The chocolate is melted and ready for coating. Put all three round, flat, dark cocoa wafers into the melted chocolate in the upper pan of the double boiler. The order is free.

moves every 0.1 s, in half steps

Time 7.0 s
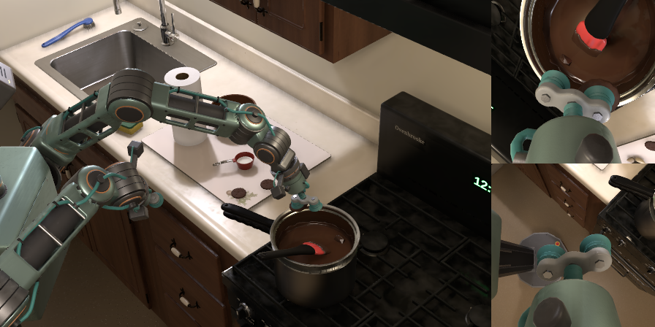C538 R432748535502578563599489509040e391706435 L518794575541591489421541546000e426713582

hold
L500500500
L500500500497500492500
hold
hold
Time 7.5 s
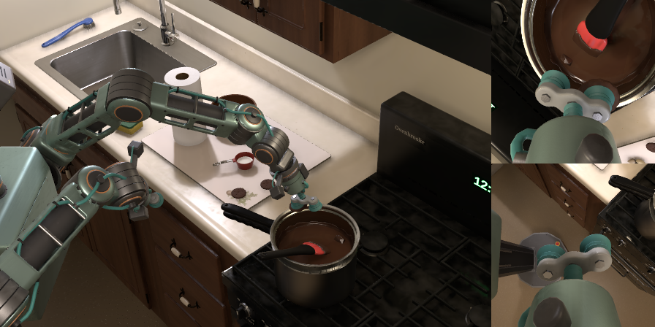C538 R432748535502578563599489509040e391706435 L518794575542590489422542546000e426713582

L502520499
L502546499e517516505
L503568501498502494500e525524510
L503574501e525530506
L500568500501500502500
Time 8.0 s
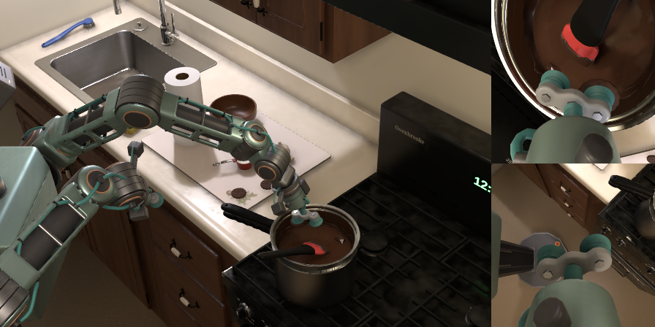C538 R433748536502578563599489509040e391706435 L518808575541591490421541546000e430718582

L500556500
L500540500
L500528500497500492530
L500514500
hold
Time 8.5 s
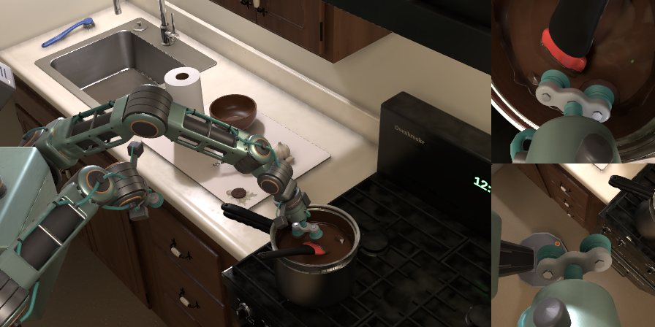C538 R432748535503578563599489509040e391706435 L518816575539592491420538546040e433724582

L502500499
L500500500
hold
hold
L500472500
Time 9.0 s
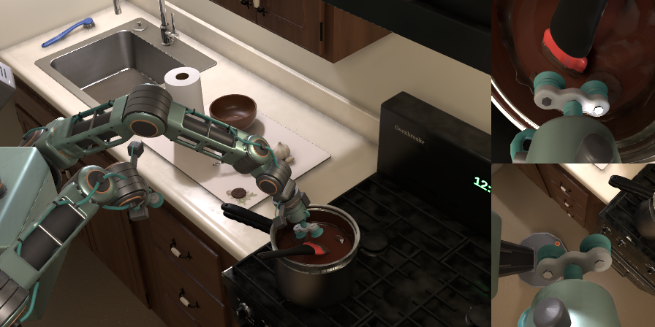C538 R433748535502578563599489509040e391706435 L518816575541591490421541546040e433723582

L501442502
L498416505500498500500
L490406514498496501500
L478418544496490501500
L465446574497484503500
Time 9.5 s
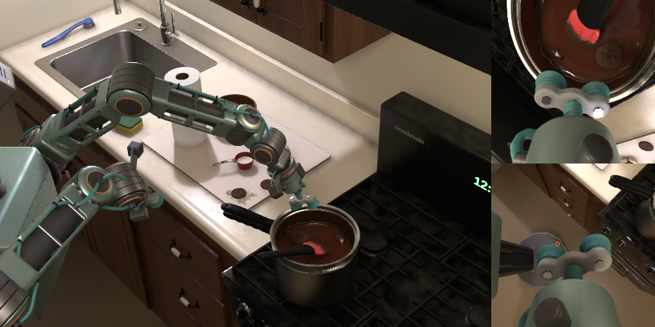C538 R432748535502578563599489509040e391706435 L515796581541591491419541541040e426712585

L459482592497480503500e476462528
L456508597496476501500e482474528
L454526595496474499500e489482529
L451536594496472499500
L452540592496470499500
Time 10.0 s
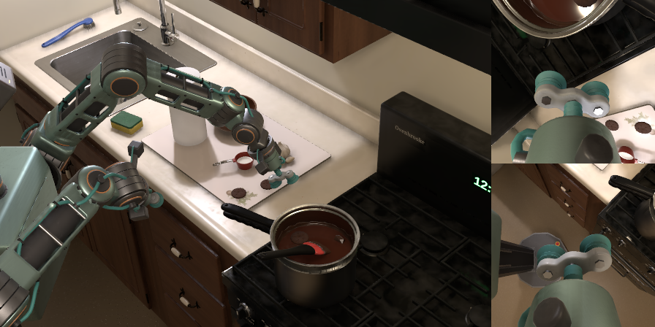C538 R433748535502578563599489509040e391706435 L505799604542590496412542523040e422704594

L452544590497468499500
L454548589497468499500
L454552589498468501500
L455552587498468501500
L452552585498468501500e518518538
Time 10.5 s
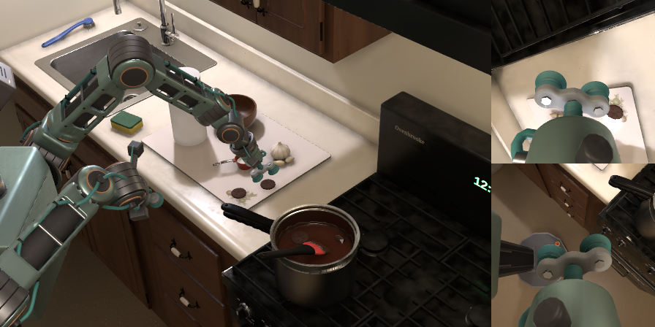C538 R433748535502578563599489509040e391706435 L493813630543590507410543492040e424706604

L452554585496470506500e521522541
L454554585495472508500
L454554585495474510500
L452554585497474510500
L453552583498478507500
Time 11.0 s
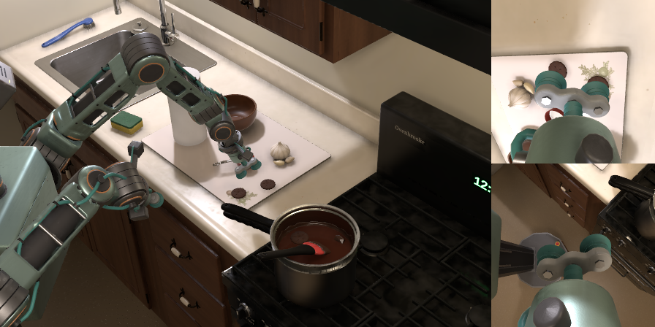C538 R433748536502578563599489509040e391705435 L481827653533593512412536468040e429712618

L455548576498482505500
L464538560499486503500
L475526541500490500500
L487512522
hold
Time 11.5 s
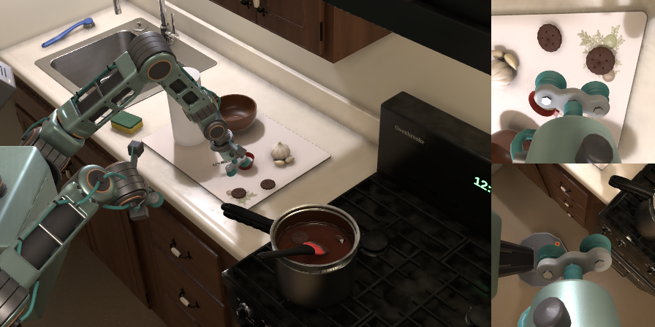C538 R432748536502578563599489509040e391705435 L474835665531594514415534460040e431718629

L499500498
hold
hold
hold
L502518495499500503500
L507536489499500504460
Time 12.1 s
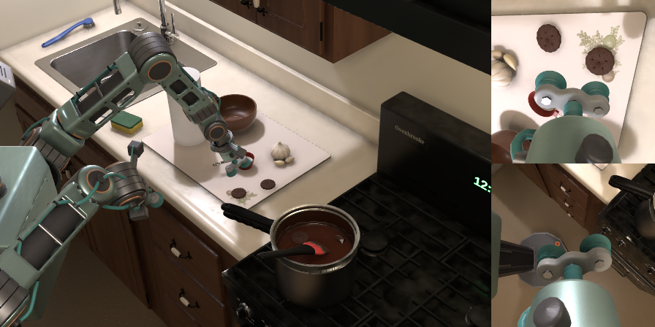C538 R432748536503578563599489509040e391705435 L475836664531594514415534460040e432719629

L511550490498500505500
L512554491496500506500e527546499
L511552496498500505500e525546499
L511546500499502504500
L507538502
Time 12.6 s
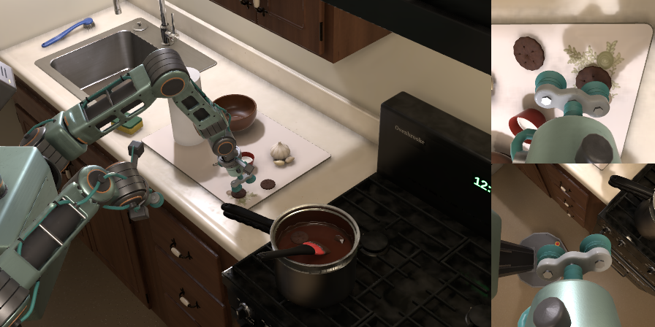C538 R433748536502578563599489509040e391705435 L478849662526596512413529460000e438730629

L507532502
L506524504
L503518503
L503510501
hold
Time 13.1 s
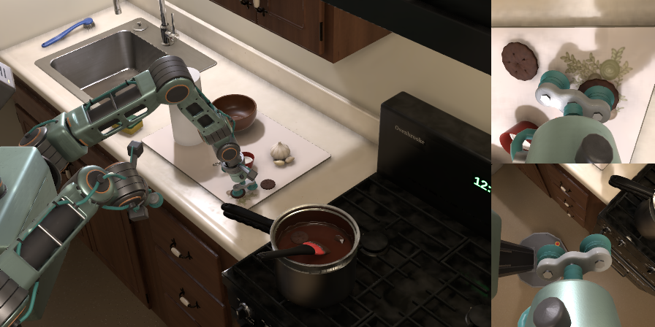C538 R432748535503578563599489509040e391705435 L479855663524596511412526460000e440736631

hold
hold
L499474498502498493500
L497444492
L501416480500496489500
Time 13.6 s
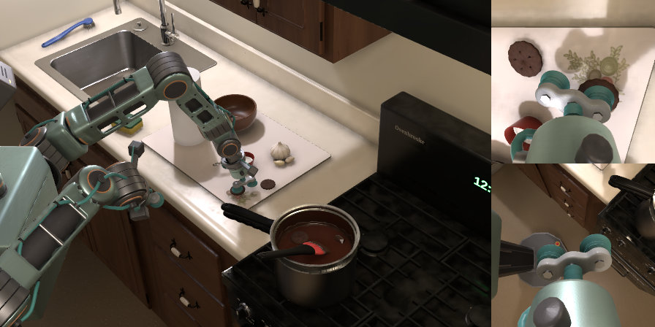C538 R433748536502578563599489509040e391706435 L479850662523597510412525459000e438731630

L509402465499492485500
L521404448498490482500e463422458
L532414437497490480500e467434450
L542424427496488476500
L547432423493486475500
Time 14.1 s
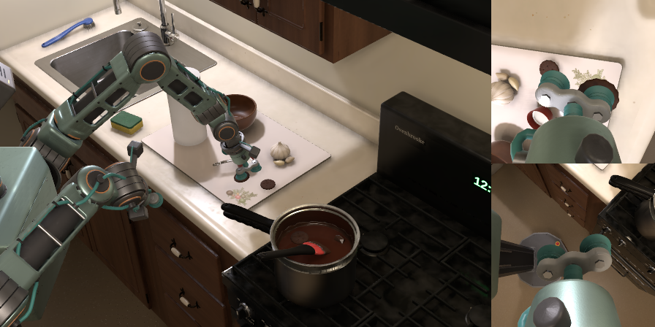C538 R432748535502578563599489509040e391706435 L483828650531595508418531452000e429712621

L548436421491486476500
L547436419490486478500
L548436416488486485500
L551438418488484490500
L552444415487482494500
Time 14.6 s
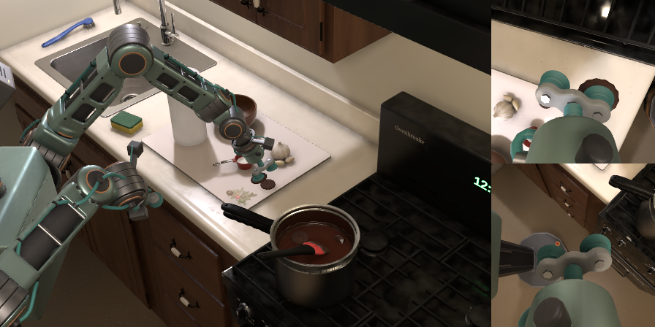C538 R432748535502578563599489509040e391706435 L496809626542591501431533436000e422704613

L552448415487482494500
L553454413489484493500e499496456
L555460410488484491500e504504454
L558470407490482489500
L557476405490482489500
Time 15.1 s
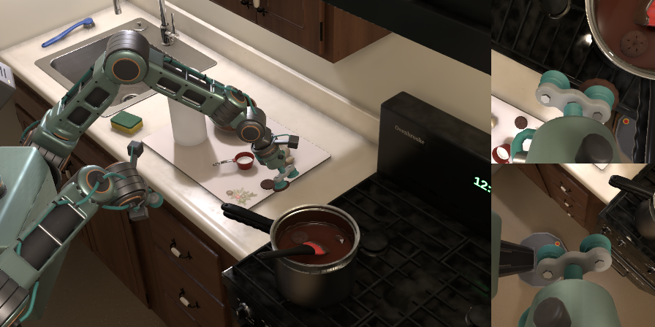C538 R432748536503578563599489509040e391706435 L509798603544590494441524423000e423704605

L559484404491484488500
L560492406491484488500
L559502404491486488500
L559506404493486488500
L560508406496488489500e534550464
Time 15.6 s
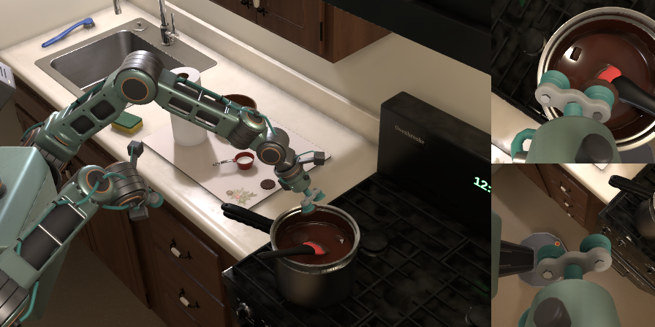C538 R432748536503578563599489509040e391706435 L524796577550586489451517414000e430713596

L555510412497488491500e537556478
L543508431497490492500e530550478
L530506453e519538476
L515502476
L504500492505496496500
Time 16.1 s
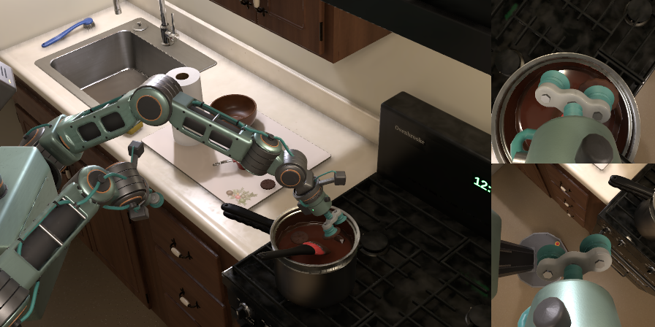C538 R433748536502578563599489509040e391705435 L534798560552584487456514411000e437725593

L500498500507494495500
L501500502507494495500
L500502500507494495500
L500502500507496495500
L500500500507496495500
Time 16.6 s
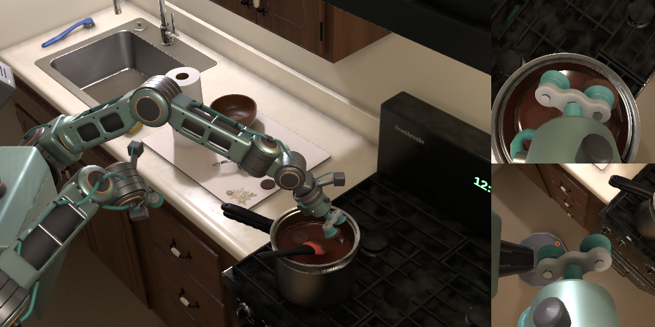C538 R433748536502578563599489509040e391706435 L534798560554583488457515411000e437724592

hold
L501502502
L503520501506496498500
L503540501
L503558501506498498500
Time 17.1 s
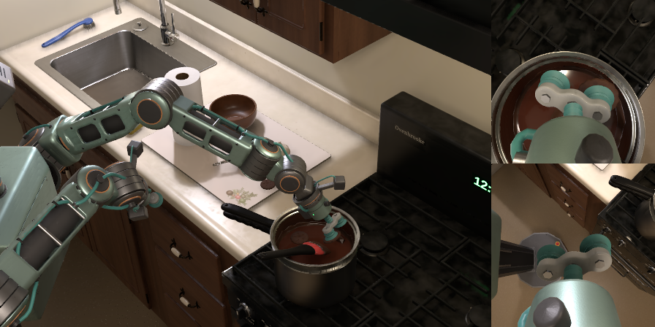C538 R432748536503578563599489509040e391706435 L534800560554583489457516411000e438727592

L501568502
L501562502
L500552500500500500500
L500538500
L498526501502498499530
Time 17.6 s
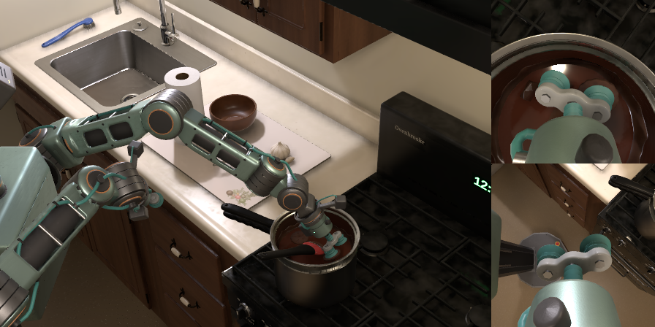C538 R432748535503578563599489509040e391705435 L534816561552584486455513412000e442735593

L500512500
hold
hold
hold
hold
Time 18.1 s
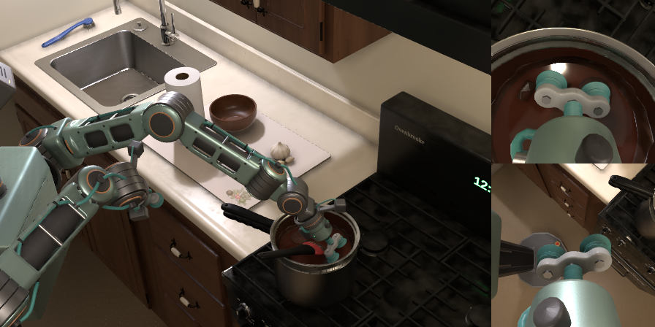C538 R432748535502578563599489509040e391705435 L534818561553584487456514411040e442736592

hold
hold
L500474500
L498446501
L498418505
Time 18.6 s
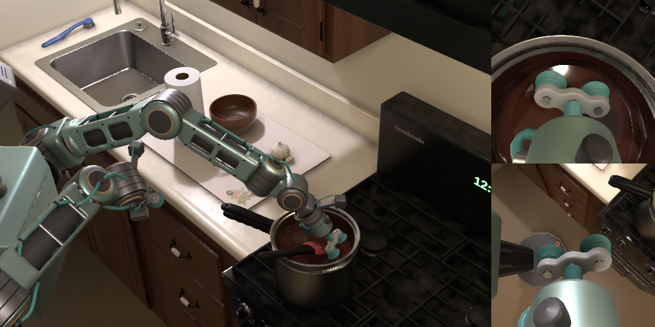C538 R433748535502578563599489509040e391705435 L534813561553584488456515411040e441732593

L492408513502502499500
L481418541505504502500
L468444569508506504500e466436536
L460470589510508505500
L457488599512510504500
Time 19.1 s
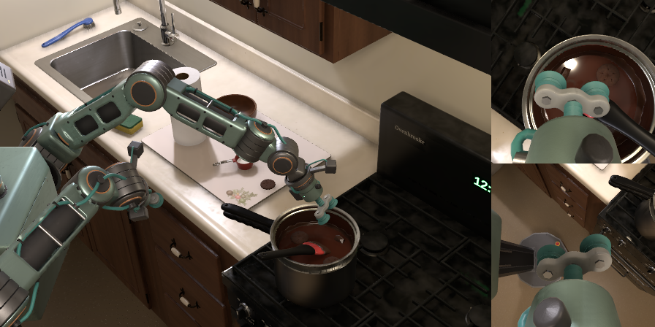C538 R432748535502578563599489509040e391706435 L528795574552585490452519414040e433717600

L457498599513510506500
L457502599513512506500
L458508596515514507500
L461514597515514507500
L463522597515514507500e486488531
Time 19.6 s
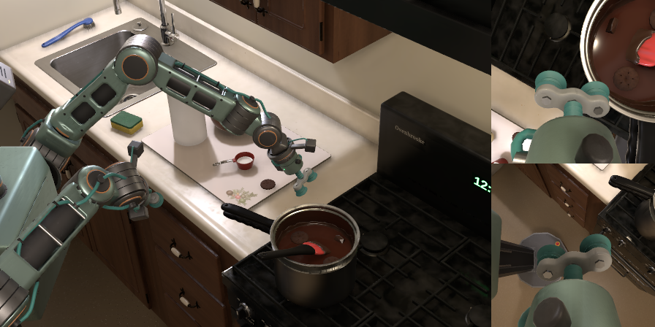C538 R432748535502578563599489509040e391706435 L518796600547588496442527423040e427709613

L463528597515514507500
L465534596517514507500
L468538594517514507500
L470544592517514505500
L471548591516516503500
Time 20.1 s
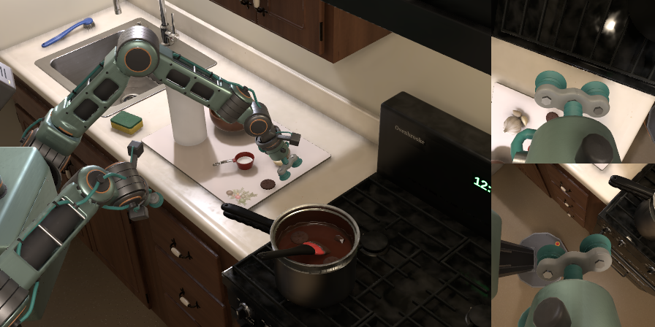C538 R432748535502578563599489509040e391706435 L510806625543590503431535436040e426709622

L471552589517514505500
L471552589517514507500
L472552587514514510500
L474554586513512512500e520534525
L475554588511512513500e520538525
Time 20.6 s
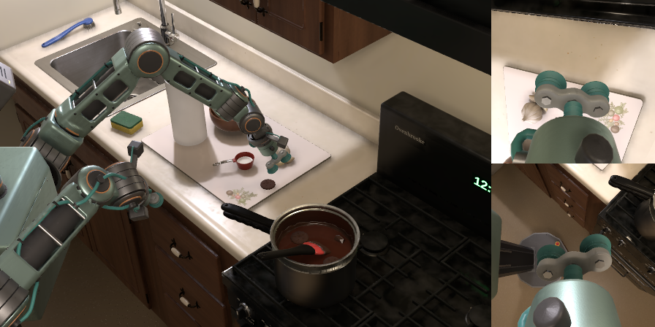C538 R432748535503578563599489509040e391706435 L504818647539592509422538450040e429716630

L472556587509512512500
L473554584508510510500
L474548580507508508500
L480536563506506504500
L486524543
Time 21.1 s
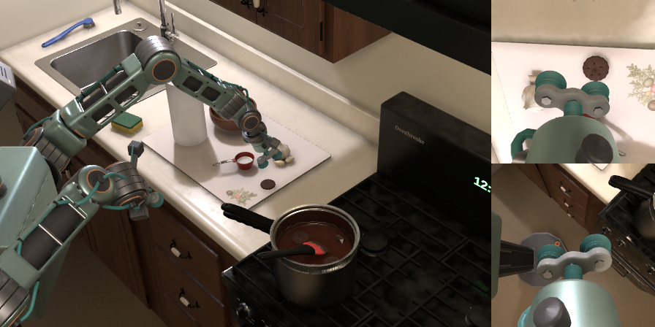C538 R433748536503578563599489509040e391706435 L497833670531594513415534461040e433726639

L491514522503500501500
hold
hold
hold
L504516494
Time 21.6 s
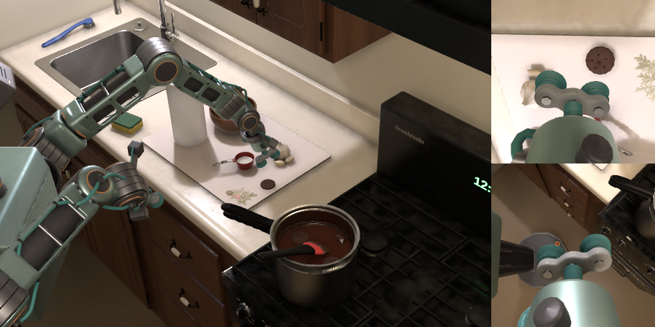C538 R433748535502578563599489509040e391706435 L496835673531594514414534461040e433728640

L507536489499502503460
L509550488498502505500
L511554490496500506500
L512552493
L510546498499500503500
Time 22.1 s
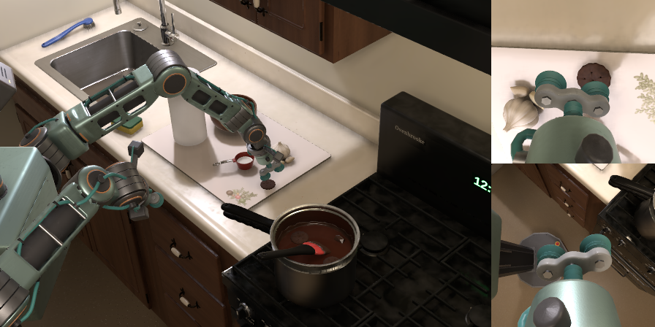C538 R433748536502578563599489509040e391706435 L499845670528595512413530461000e438738640

L509538501
L508530504
L506524504
L503518503
L503510501
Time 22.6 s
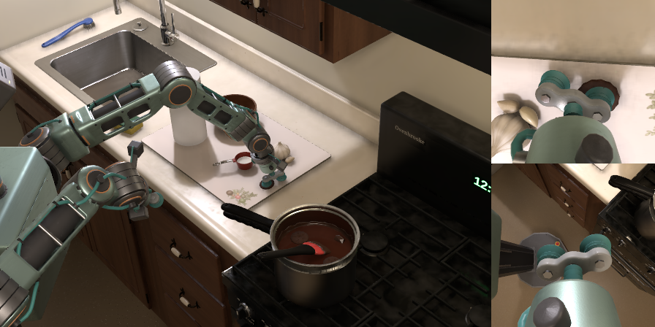C538 R432748535503578563599489509040e391706435 L501854671526596511413528461000e440746641

hold
L500504500501500497500
hold
hold
L497476499
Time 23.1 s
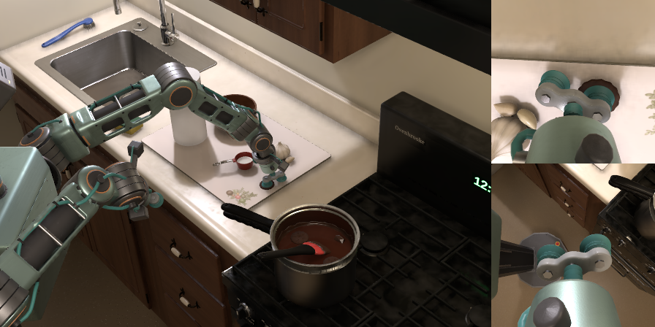C538 R432748535502578563599489509040e391706435 L501855671523597510412525461000e440747641

L496446495504504492500
L501418478503510490500e484424478
L503408461505518490500
L512408445507522485500
L518418432508526482500
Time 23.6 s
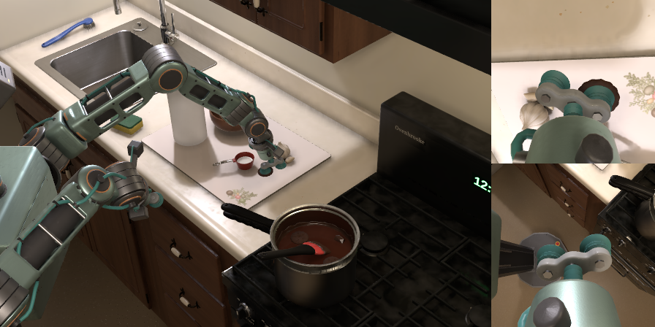C538 R432748536502578563599489509040e391705435 L500837665527596509409529469000e436729636

L523428423509528478500
L524436419509530478500
L527440416508532480500
L528442413507534483500
L527444411504536488500
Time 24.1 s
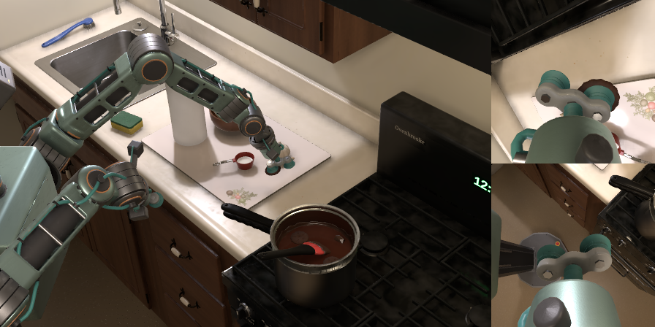C538 R432748536502578563599489509040e391705435 L506818642542591505409542499000e431715623

L529444409505536492500
L529444411506536494500e489476447
L529448409506536494500
L530450408506536494500
L534454405506536494500
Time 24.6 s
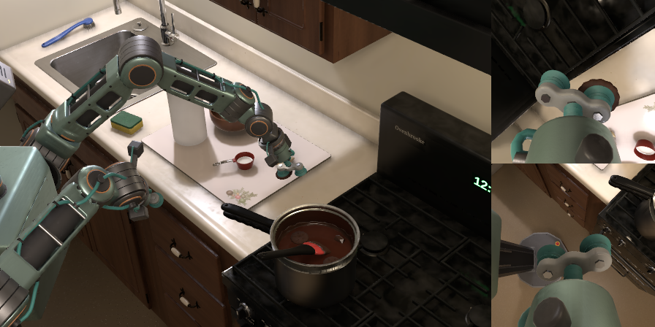C538 R432748535502578563599489509040e391705435 L513804617542590497414541531000e428710609

L538460405507534495500
L542468404505534496500
L546476405504532494500
L550482403504530492500
L551492407503526490500
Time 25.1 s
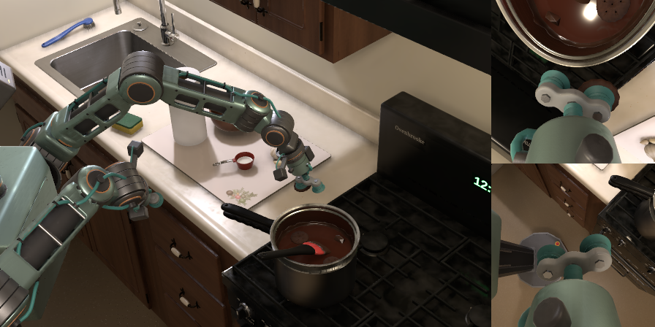C538 R432748535503578563599489509040e391705435 L523796592540591492427537558000e431714597

L550498416500522489500
L542504434498516490500
L530504455497510491500
L518504479495506493500
hold
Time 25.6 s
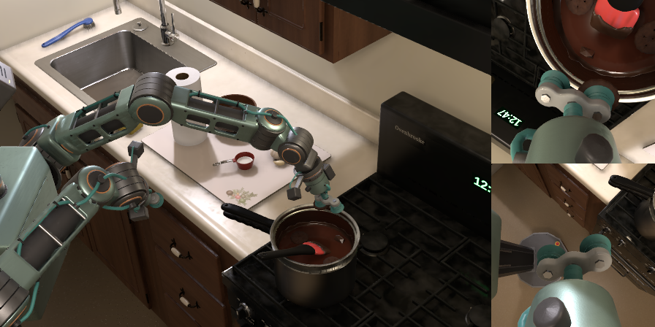C538 R433748535503578563599489509040e391705435 L532796576541591490435537567000e436723591

L503498501495502491500
L501498502493502492500
L500500500493502492500
hold
L502500499495502493500
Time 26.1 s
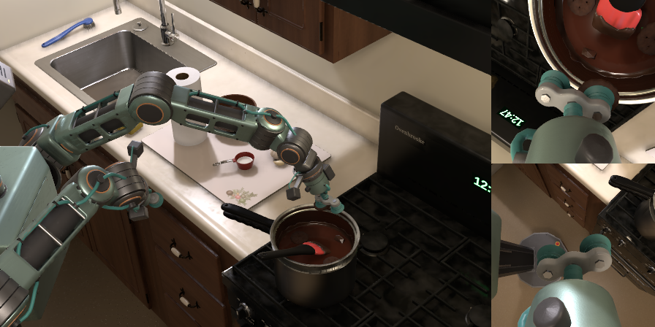C538 R432748535502578563599489509040e391705435 L532796576543590488437539567000e436722592

hold
L501502502
L501520502496502495500
L503540501497502497500
L502560499499502496500
L502568499
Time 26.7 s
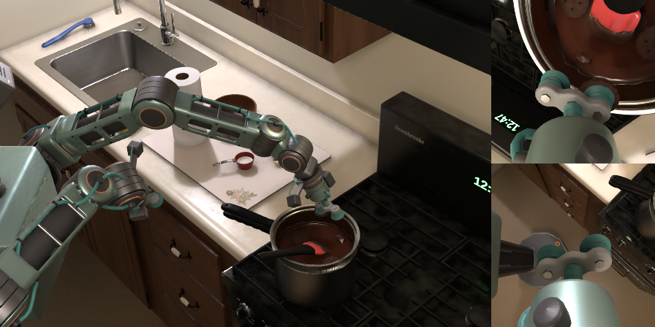C538 R432748535503578563599489509040e391705435 L532802576542590488437538567000e437726591

L502564499
L502552499500500500500
L500538500
L500526500497500497530
L500512500
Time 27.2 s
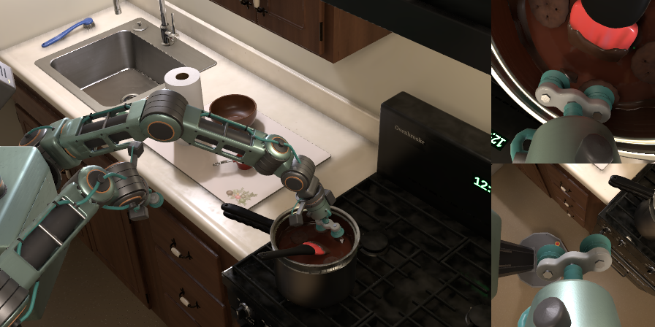C538 R432748535503578563599489509040e391705435 L532816576540591491435535568000e441733590

L500504500496502495500
hold
hold
hold
hold
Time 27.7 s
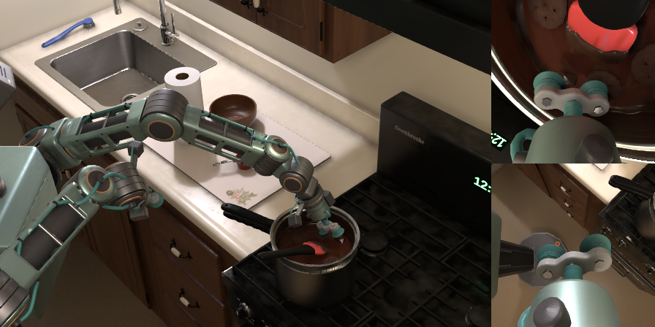C538 R432748536502578563599489509040e391705435 L532817576541590489436537568040e441733590

L502472499
L500442500e486472497
L500412500
L494396502498498501500
L483390506496492501500
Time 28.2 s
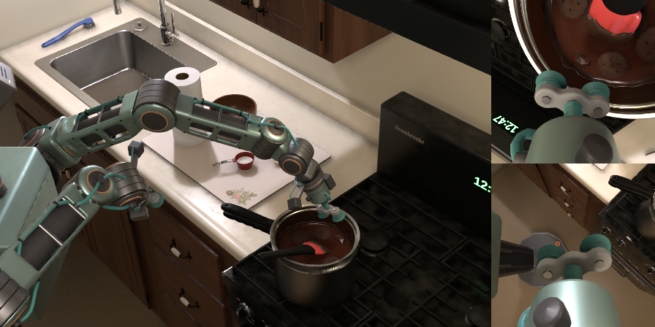C538 R433748535502578563599489509040e391706435 L532800576542590489436538567040e437725591

L465398510494486502500
L442412517492482503500
L421428522492480503500
L411440524492480501500
L413448523492482501500e423428500
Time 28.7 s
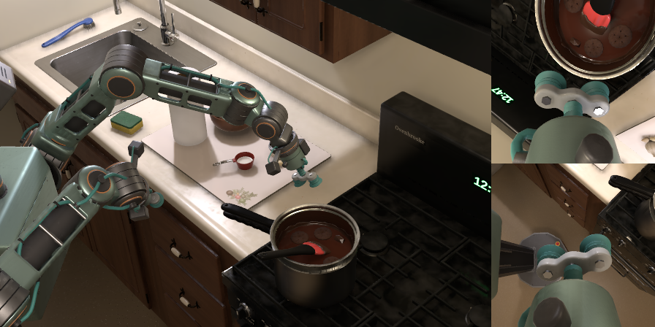C538 R433748535502578563599489510040e391706435 L516779581543590490426541554040e420703593

L430462519494486502500e438448499
L454476513499492503500
L479490506
hold
L501502502
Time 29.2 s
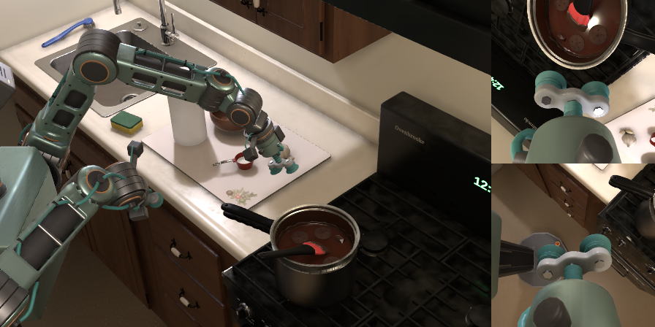C538 R432748535502578563599489509040e391706435 L505772584543590491423541548040e410695593

hold
hold
hold
hold
hold
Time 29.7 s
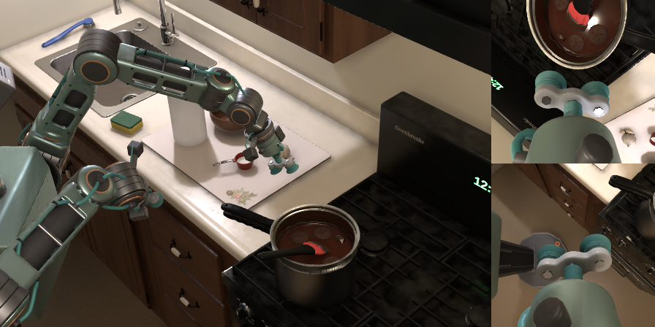C538 R432748536503578563599489509040e391706435 L505773584542590491423541548040e410695593

hold
hold
hold
hold
hold
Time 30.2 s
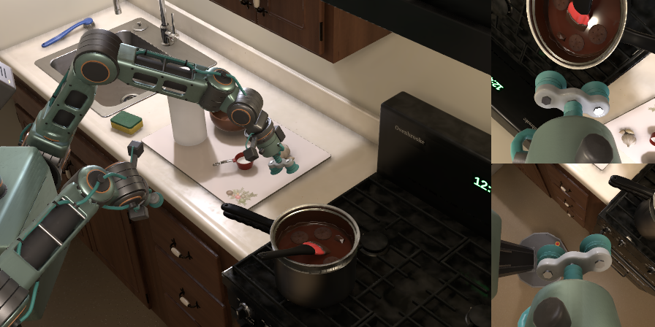C538 R432748536502578563599489509040e391706435 L505773584542590491422541548040e410695593

done
